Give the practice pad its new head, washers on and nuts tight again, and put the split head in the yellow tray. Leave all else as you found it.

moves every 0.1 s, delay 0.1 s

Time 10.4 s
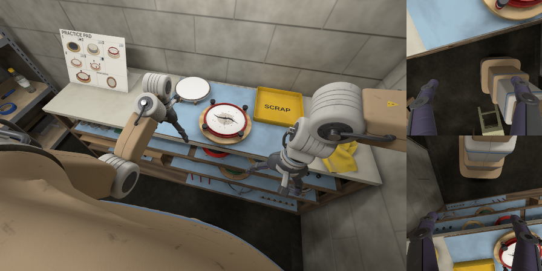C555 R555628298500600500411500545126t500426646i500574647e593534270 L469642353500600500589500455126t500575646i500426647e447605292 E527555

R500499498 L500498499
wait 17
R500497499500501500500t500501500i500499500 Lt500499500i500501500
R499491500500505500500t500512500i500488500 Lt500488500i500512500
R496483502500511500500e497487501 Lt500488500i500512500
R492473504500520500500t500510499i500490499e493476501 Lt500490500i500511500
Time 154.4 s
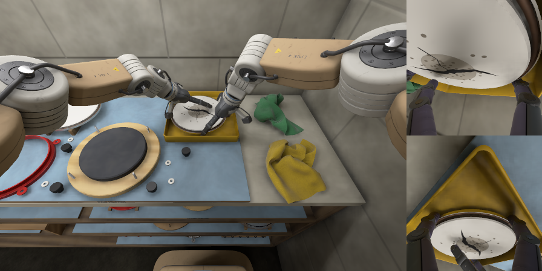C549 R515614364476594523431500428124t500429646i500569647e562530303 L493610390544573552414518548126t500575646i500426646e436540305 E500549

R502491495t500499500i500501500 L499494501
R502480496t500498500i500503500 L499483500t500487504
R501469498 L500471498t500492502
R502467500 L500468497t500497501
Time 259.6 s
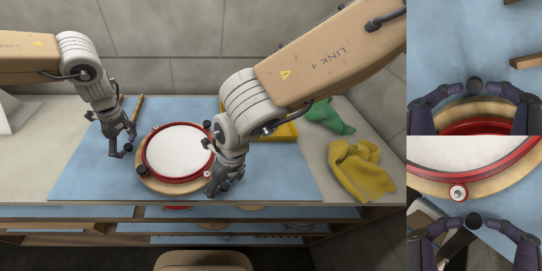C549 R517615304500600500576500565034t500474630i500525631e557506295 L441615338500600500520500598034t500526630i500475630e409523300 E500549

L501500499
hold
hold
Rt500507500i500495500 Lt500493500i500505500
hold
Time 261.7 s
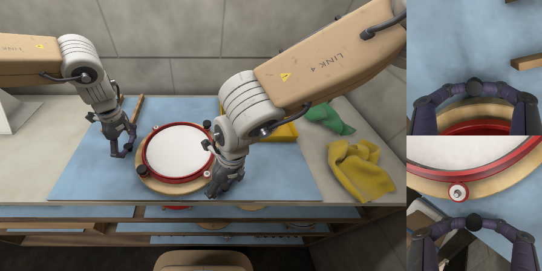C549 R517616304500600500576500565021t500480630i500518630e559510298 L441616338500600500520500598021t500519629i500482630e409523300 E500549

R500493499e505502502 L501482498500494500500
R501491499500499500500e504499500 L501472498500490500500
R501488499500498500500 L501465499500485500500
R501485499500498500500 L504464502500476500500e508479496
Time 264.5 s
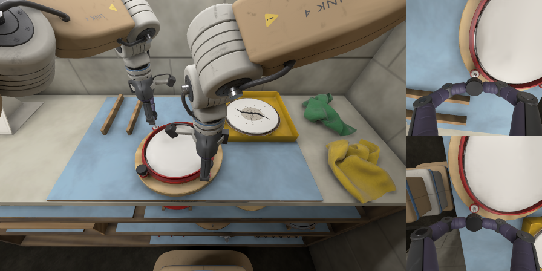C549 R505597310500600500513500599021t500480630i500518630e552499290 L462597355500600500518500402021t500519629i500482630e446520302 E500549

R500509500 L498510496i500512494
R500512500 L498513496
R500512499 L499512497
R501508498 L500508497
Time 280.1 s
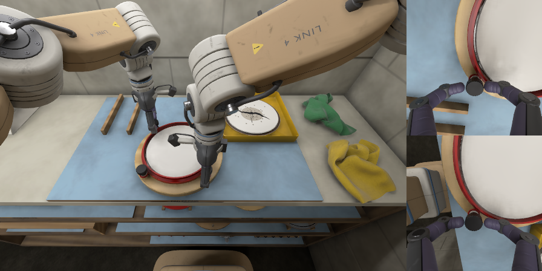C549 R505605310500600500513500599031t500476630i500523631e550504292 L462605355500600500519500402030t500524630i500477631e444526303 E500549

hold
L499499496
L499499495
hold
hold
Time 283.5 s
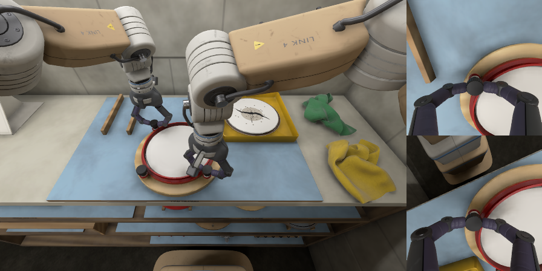C549 R505605310500600500416500554021t500480630i500518630e554516299 L461605354500600500597500474021t500520629i500482630e441521302 E500549

R501499500500535500500 L500499497500535500500
R501499499500514500500
hold
hold
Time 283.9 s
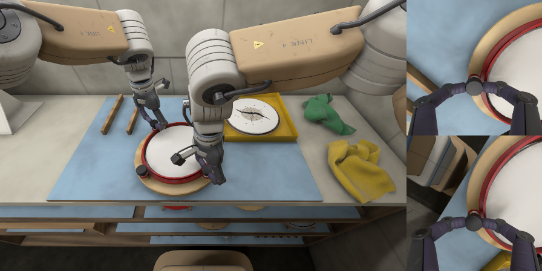C549 R505605310500600500446500584021t500480630i500518630e555518299 L462605354500600500577500437021t500519629i500481630e441518302 E500549

L500498498500500500500
hold
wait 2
L500498498500500500500
hold
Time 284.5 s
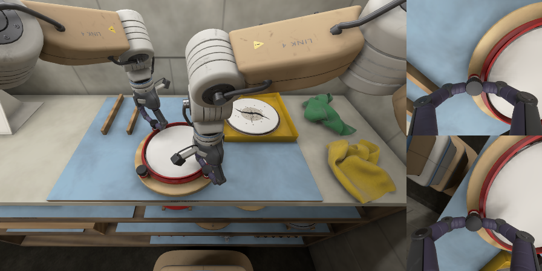C549 R505605310500600500446500584021t500480630i500518630e555518299 L462605354500600499577500436021t500519629i500481630e442518302 E500549

hold
hold
Ri500489495 Lt500494497
R501499499500497500500t500504498i500494498 L500499497501496500500t500497498i500505498
R501499499500492500500t500499500i500500501 L499499497501491500500t500501500i500500501
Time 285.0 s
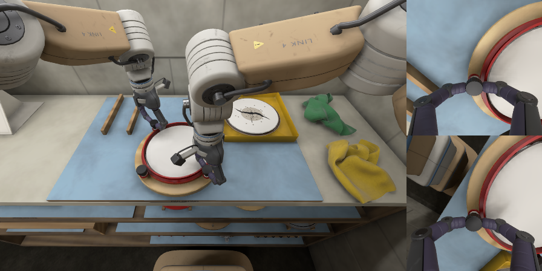C549 R505605310500600500446500584021t500480630i500518630e555518299 L462605354500600499577500436021t500519629i500481630e442518302 E500549

R501499499500484500500t500498500i500502500 L499499497500483500500t500502500i500498500
R501499499500475500500t500496500i500504500 L499499497500473500500t500504500i500497500
R500500499500460501500 L500499498501459500500
R500499498500447501500 L500499498500447500500
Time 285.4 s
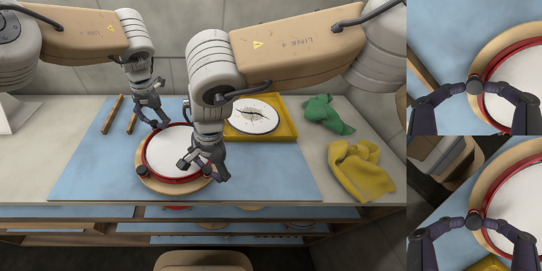C549 R505605310500600500424500564028t500477630i500521631e554517299 L461605354500600500593500463027t500523629i500479631e441519302 E500549

R501498498500441500500t500500499i500502500e496487494 L500499497500441500500i500499500
R501499498500440500500t500501500 L501499497500440500500i500499500
R500499498500440500500 L500498497500439500500t500500501e505508501
R500498499500441500500 L500499497500441500500e504502499
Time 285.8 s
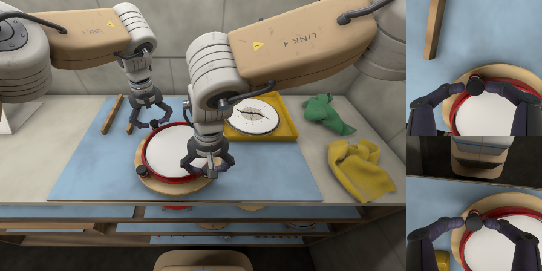C549 R505605310500600500401500484030t500476630i500523631e553512297 L462605354500600500589500546030t500524629i500477631e441524303 E500549

R501498499500439500500 L500498497500440501500
R501499498500439500500 L500499497500440500500e504505500
R501499498500441501500 L501499497500441500500e502502501
R501498499500440501500 L500499497500440500500e502501500
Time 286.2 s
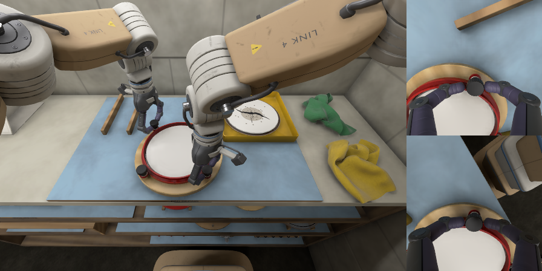C549 R505605310501600500450500413030t500476630i500523631e551507294 L462605354500600500521500598030t500524630i500477631e442525303 E500549

R501498499501440500500e498497498 L500498497500439500500e503501499
R501499499501441500500 L500499497500441500500e504503499
R501499499500440500500e501503502 L500499498500440500500e505503499
R501499499500440500500e502504503 L501499498500439500500e505502500
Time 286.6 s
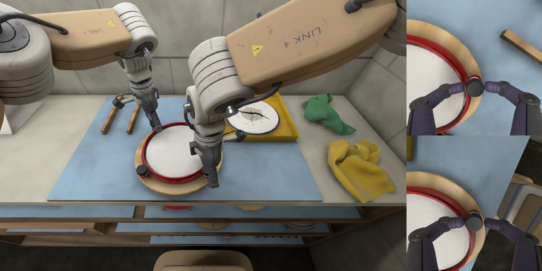C549 R505605310500600500537500407030t500476630i500523631e550504292 L462605354500600500437500577030t500524630i500477631e442524303 E500549

R501499499500441500500 L501498498500441500500e505503500
R501499499500440500500e500501500 L500499497500441500500e505504500
R501498499500440500500e502503502 L500499497500440500500e504503500
R501499500500440501500e501502501 L500499498500439500500e505501501
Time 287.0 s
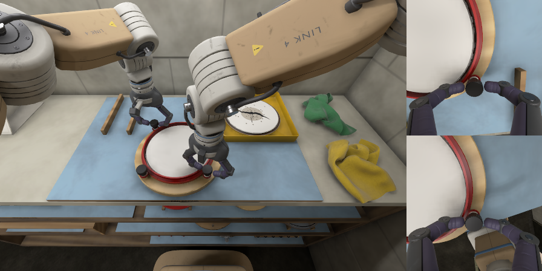C549 R506605310500600500595500469030t500476630i500523631e550504292 L462605354500600500400500500030t500524630i500477631e442525303 E500549

R500499499500440500500e500501501 L500499498500440500500e503502500
R500498499501441500500e500502501 L500498498500441500500e504503501
R500499499501440500500e500501500 L500499497500440500500e503503500
R501499499500441500500e500501501 L500499497500441500500e502502500
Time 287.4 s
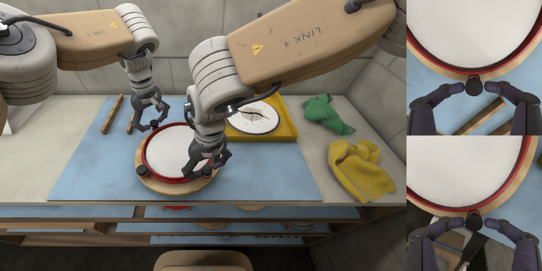C549 R505605310500600500585500553030t500476630i500523631e550504292 L462605354500600500437500423030t500524630i500477631e443524303 E500549

R501498499500439500500e500502502 L499498497500439500500e501502500
R500498500500444500500 L499498498500444500500
R500499499500465500500 L500499498500465500500
R500499499500487500500 L501499497500487500500
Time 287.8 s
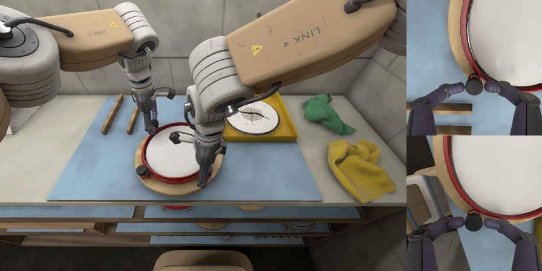C549 R505605311500600500518500598030t500476630i500523631e550504292 L462605354500600499514499401030t500524630i500477631e443525303 E500549

L500499497
hold
Rt500505500i500495500 Lt500495500i500505500
L500498497501501500500
R501498499500503500500t500501500i500495500 L500498497501503500500t500496500i500505500
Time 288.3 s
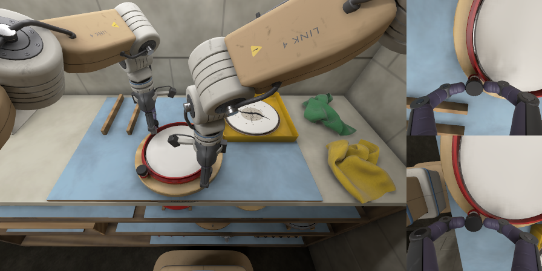C549 R505605310500600500513500599026t500479630i500521631e549504292 L462605354500600499518499402025t500521630i500479631e444526303 E500549

R501498499500512500500t500498499i500499499 L500499497500512500500t500501499i500502499
R501499499500524500500t500502498i500495497 L500499497500524500500t500498497i500507496
R501499499500540500500t500506497i500490495 L500499497500539500500t500494496i500511494
R501499498500553500500t500508497i500488494 L500499497500552500500t500493497i500512494
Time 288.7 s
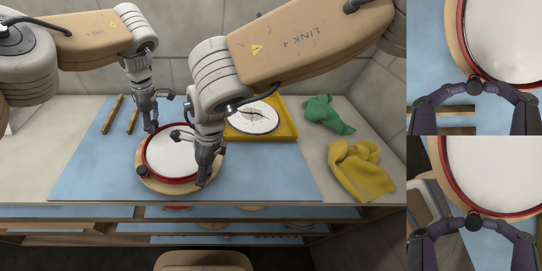C549 R505605310500600500538500592023t500479630i500518630e550505292 L462605354500600500493500400023t500521629i500481630e443525303 E500549

R501499498500558500500 L501498496500559500500t500495498i500510495
R501499498500561500500t500508497i500488495 L501498496500561500500t500495498i500511495
R501499498501561500500t500507497 L501498496500561500500e501499500
R501499498501560500500 L501498496500560500500e502504501
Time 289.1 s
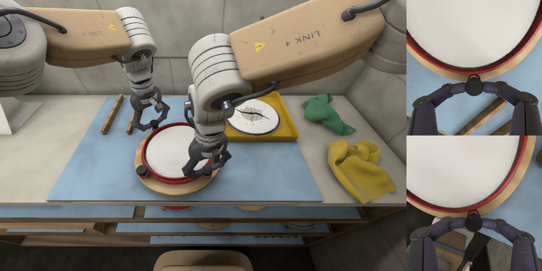C549 R505605310500600500595500531021t500480630i500518630e553509296 L462606354500600500419500441022t500519629i500481630e441521302 E500549

R500499498500560500500 L500498496500560500500e501503501
R500499498500560500500 L500498496500560500500e502503501
R500499498500562500500 L500499496500561500500e504503500
R500499499500560500500e499506502 L500499496500559500500t500493497i500513494e503504500
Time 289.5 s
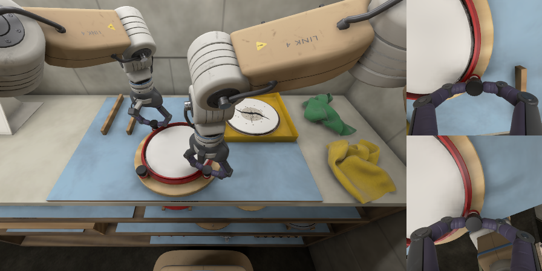C549 R505605310500600501583500445021t500480630i500518630e555515298 L462605354500600500404500526022t500520629i500482630e441521302 E500549

R500499499499560500500e497500499 L500499496500560500500e502503501
R500499499500560500500 L499499496500560500500e502501500
R500499499500559500500e498501500 L499499496500559500500e502502500
R500499499500561500500e497500499 L499499497500561500500e502504501
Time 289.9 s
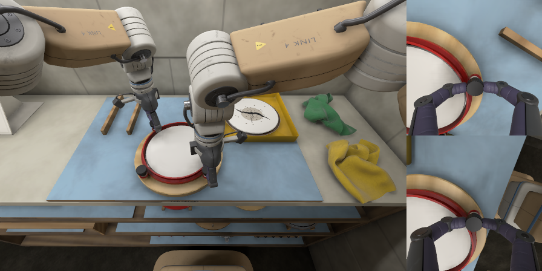C549 R505605310500600500509500400021t500480630i500518630e555516299 L462605354500600500460500592021t500520629i500483630e441521302 E500549

R500499499500560500500e497501500 L499499497500560500500e502504501
R500499499500560500500e498501500 L499499497501559500500e501503500
R500499500499559500500e498501500 L499499498500559500500e501503501
R500499500499561500500e499500500 L499499498500561500500e502503500
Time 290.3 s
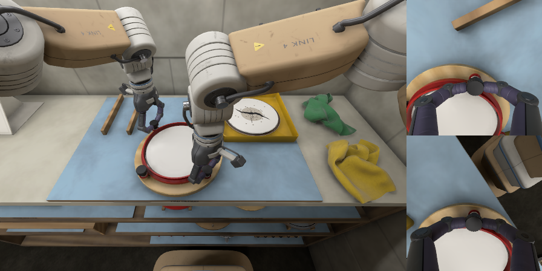C549 R505605310500600500429500430021t500480630i500518630e554516299 L462605354500600500546500589021t500521630i500483630e441521302 E500549

R500499500500561500500e499500500 L499499498500561500500e502504501
R500499500500561500500e500502500 L499499498500560500500e502504502
R500499500500560500500e500501500 L500499498500560500500e503503501
R501499500500560500500e500503501 L500499498500560500500
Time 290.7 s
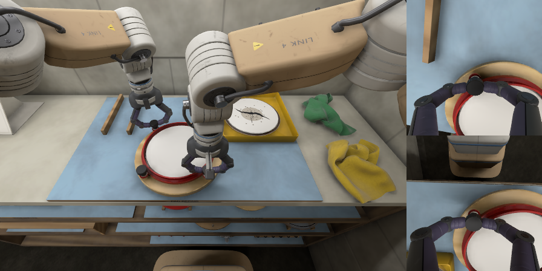C549 R505605310500600500400500501021t500480630i500518630e554516299 L461606354500600500595500530021t500521630i500483630e441521303 E500549

R501499500500561500500e500503501 L500499498500561500500
R501499500500557500500e501503501 L500499498500557500500
R501499499500536500500 L501499498500535500500
L501499497500513500500
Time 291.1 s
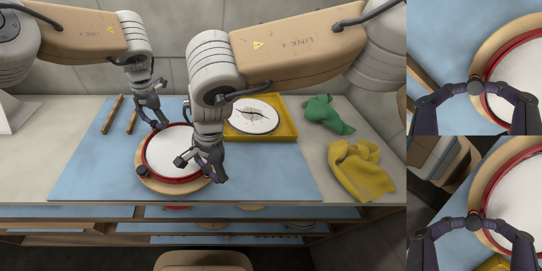C549 R505605310500600500442500581021t500480630i500517630e554516299 L461605354500600500581500441021t500520629i500482630e441518302 E500549

R501499499500502500500
hold
L500498498500500500500
hold
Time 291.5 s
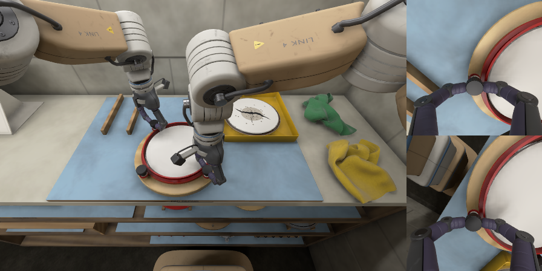C549 R505605310500600500446500584021t500480630i500517630e555517299 L461605354500600500577500437021t500520629i500482630e441517301 E500549

hold
hold
R501499499500497500500i500490496 L501499498501496500500i500510495
R501499499500492500500t500503499i500496499 L501499497501491500500t500497499i500505498
R501499499500484500500t500499500i500501500 L500499497500483500500t500501500i500499500
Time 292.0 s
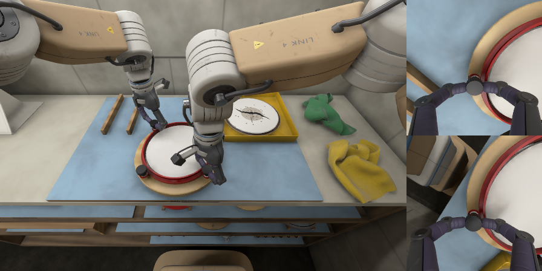C549 R505605310500600500445500583021t500480630i500517630e554517299 L461605354500600500578500438021t500520629i500482630e441517301 E500549

R501499499500475500500t500497500i500503500 L500499498500474500500t500503500i500498500
R501500499500460500500t500496500i500504500 L501499498501460500500t500504500i500497500e502516504
R500500498500448501500 L500499498501447500500
R500499498500442501500t500499500i500503500e496488494 L499499497499442500500t500501500
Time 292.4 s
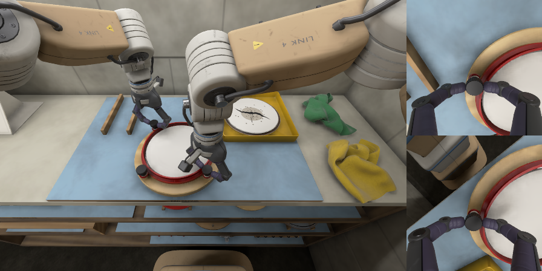C549 R505605310500600500417501556027t500477630i500520631e554515298 L462605354500600501596500472027t500523630i500479631e441520302 E500549

R500498498500440500500 L500499497499441500500i500499500
R501498498500441500500t500501500 L501499497500441500500i500499500e505507501
R501498499500440500500 L500499497500440501500i500499500e504502501
R501498499500440500500 L500498497500440501500e503501501
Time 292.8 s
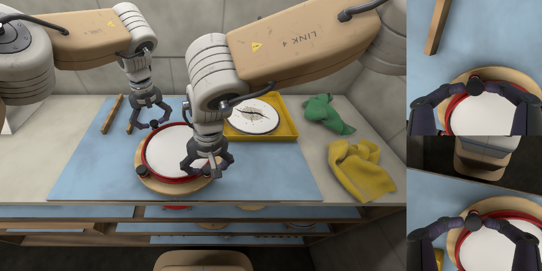C549 R505605310500600500404500473031t500476630i500523631e552509295 L462605354501600500583500556029t500524630i500478631e442524303 E500549

R500499498500440501500 L501499497500440500500e503503500
R500499498500441501500e497494496 L500499497500441500500e503503500
R501499499500441500500e499498499 L500499497500441500500e503502499
R502499499501440500500e500500500 L501498497500440500500e504502500
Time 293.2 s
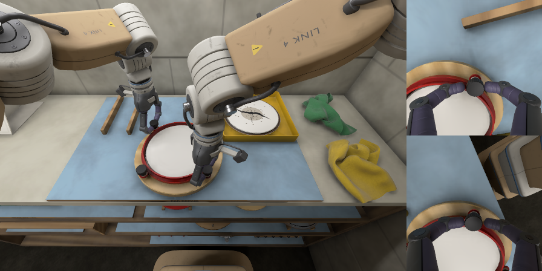C549 R505605310500600500460500408030t500476630i500523631e550505293 L461605354500600500509500600030t500524630i500477631e442524303 E500549

R501499499501441500500e501502501 L501498498500441500500e504503500
R501498499500440500500e501502501 L500499498500440500500e505503500
R501498499500441500500e500501500 L500499498500441500500e504502500
R501499499500441500500e500501501 L500499497500441500500e503501499
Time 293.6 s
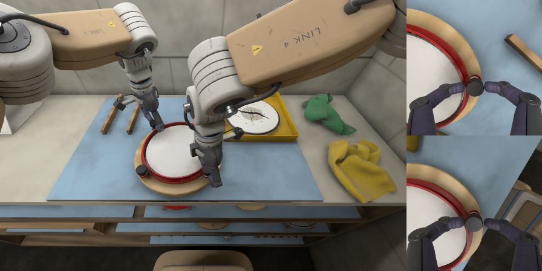C549 R505605310500600500547500412030t500476630i500523631e550505293 L462605354500600500428500570030t500524630i500477631e442524303 E500549

R500499499500441500500e501502502 L500499497500440500500e503503499
R500498499500441501500e500501501 L500499498500440500500e504503500
R501499499500440500500e501501500 L500499498500440500500e504503500
R501499500501440500500e500502501 L500498497500441500500e503502499
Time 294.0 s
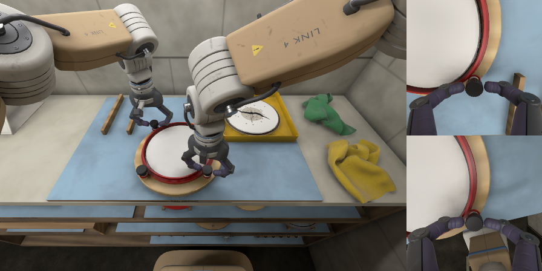C549 R505605310500600500598500479030t500476630i500523631e550505293 L462606354500600500401500488030t500524630i500477631e442525303 E500549

R500499500500440500500e500502501 L500498497500440500500e504503500
R500499499500441500500e500501501 L500498498500441500500e504503500
R500499499500441500500e500501500 L500499498500441500500e504503501
R500498499500439500500e499500500 L500499497500440500500e502503500
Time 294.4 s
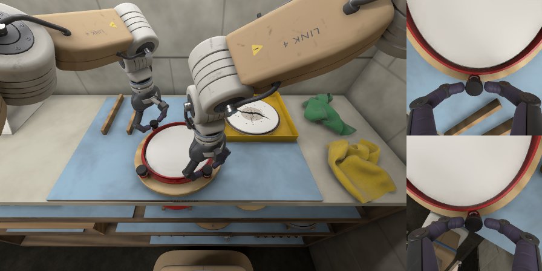C549 R505605310500600500578500562030t500476630i500523631e550505293 L462605354500600500445500416030t500524630i500477631e443525303 E500549

R501498499500445500500e500501501 L500499497500445500500
R501499499500465500500 L499499497500464500500
R501499499500487501500
hold
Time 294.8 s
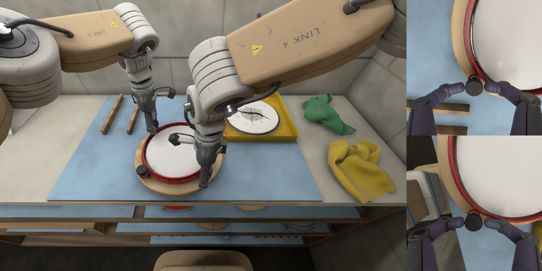C549 R505606310500600500515500599030t500476630i500523631e550505292 L461606354500600500517500401030t500524630i500477631e443526303 E500549

R500499499500500500500
R500499499
hold
Rt500505500i500495500 Lt500495501i500505500
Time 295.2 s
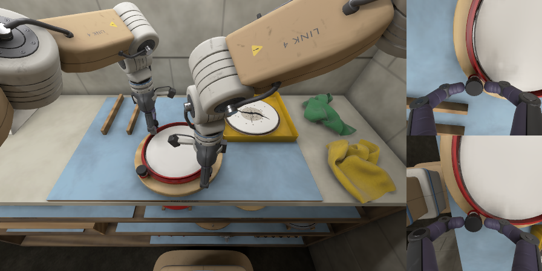C549 R505606311500600500513500599030t500476630i500523631e550505292 L461606354500600500518500402030t500524630i500477631e443526303 E500549

hold
R501499498500503500500t500501500i500495500 L500498497501502500500t500496500i500505500
R501499499500512500500t500498500i500498500 L500499497501512500500t500500499i500503499
R501499499500524500500t500503498i500493497 L501499498500524500500t500496496i500510494
